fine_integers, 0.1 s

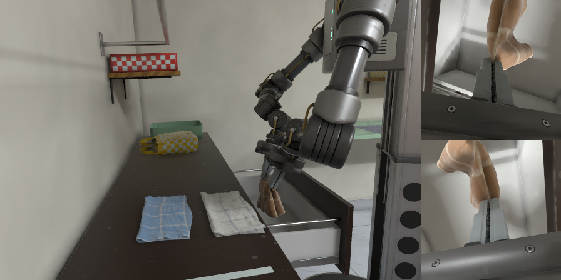R 339 35 806, 25 29 -92, 87 35 35, 2. L 303 123 806, 40 -10 -91, -87 -35 -35, 3. Base. Camera 254 1085 1162, 26 -94 -20, -97 -26 -4
33851,3528,80635,16519,25433,5996,206,30282,12323,80594,-23913,16891,-5884,255,0,0,0

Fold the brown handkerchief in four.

32022,3298,78425,16801,26009,6134,314,28455,12266,78414,-24144,16727,-4660,320,-2,0,-2
